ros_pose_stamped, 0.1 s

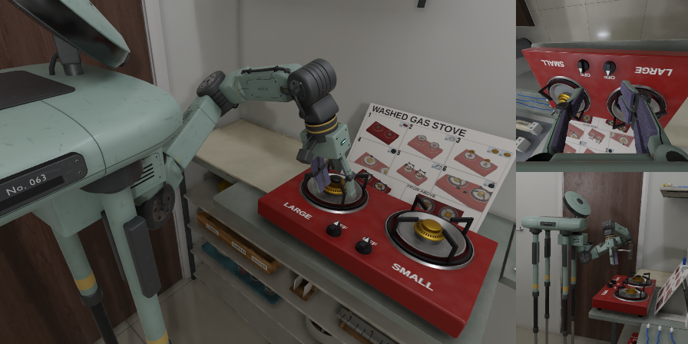R 483 -357 1067, 20 -28 -94, 19 95 -24, 60. Base. Camera -103 -522 1459, 71 46 -53, 55 -83 3
pose: {position: {x: 0.4831, y: -0.3569, z: 1.0666}, orientation: {x: 0.084, y: 0.981, z: -0.132, w: 0.113}}
gripper: {position: 0.0596}
base: {forward: 0.0000, left: 0.0000, turn_left: 0.000}

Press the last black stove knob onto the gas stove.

finished: true
